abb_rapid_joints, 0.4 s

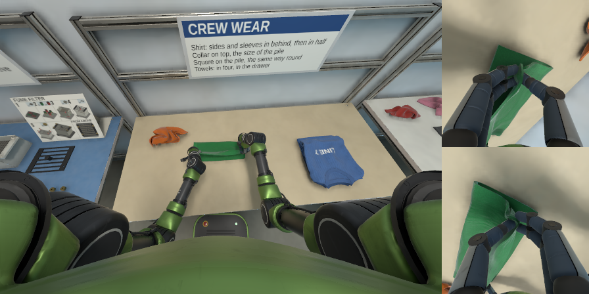R joints -6 6 88 21 -59 147, 562 -138 851, 0 0 -100, -83 -55 0, 0, tips 0 -8 144, 12 8 146, -12 7 146. L joints -18 -9 94 -55 -40 -107, 533 159 839, 42 4 -91, 83 38 40, 0, tips 0 10 144, 12 -3 145, -12 -2 145. Torso joints 715. Base. Head 0 60. Camera 100 0 1703, 49 0 -87, 0 -100 0
T_ROB_R: MoveAbsJ [-5.8,6.3,87.7,20.7,-58.9,147.0], vmax, fine, tool0;
T_ROB_R: g_MoveTo 0.0;
T_ROB_R: Set_thumb [0.0,-7.7,144.5];
T_ROB_R: Set_index [11.5,7.7,146.1];
T_ROB_R: Set_middle [-11.5,6.8,145.8];
T_ROB_L: MoveAbsJ [-18.1,-9.2,94.4,-54.6,-40.3,-107.3], vmax, fine, tool0;
T_ROB_L: g_MoveTo 0.0;
T_ROB_L: Set_thumb [0.0,10.0,143.7];
T_ROB_L: Set_index [11.5,-2.6,145.5];
T_ROB_L: Set_middle [-11.5,-1.7,145.4];
Set_torso [714.7];
Set_base [0.0,0.0,0.0];
Set_head [0.0,60.2];

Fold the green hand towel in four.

T_ROB_R: MoveAbsJ [-6.0,12.6,85.0,19.8,-62.1,148.7], vmax, fine, tool0;
T_ROB_R: Set_thumb [0.0,24.1,122.8];
T_ROB_R: Set_index [11.5,-18.5,131.5];
T_ROB_R: Set_middle [-11.5,-19.2,131.7];
T_ROB_L: MoveAbsJ [-16.9,-7.3,96.4,-50.2,-41.8,-113.2], vmax, fine, tool0;
T_ROB_L: Set_thumb [0.0,-20.8,123.3];
T_ROB_L: Set_index [11.5,21.4,130.7];
T_ROB_L: Set_middle [-11.5,21.8,130.8];
Set_base [-0.1,0.2,0.0];
